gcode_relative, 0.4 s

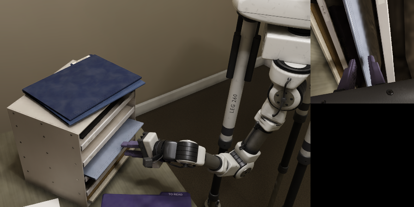R 439 -475 919, -18 -92 -35, -7 -34 94, 24. Camera 1296 -178 1776, -78 -19 -59, -25 97 3

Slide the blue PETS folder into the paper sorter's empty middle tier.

G91 G1 X-0.1 Y2.4 Z0.6 A0.9 B-0.2 C0.1 S0.3
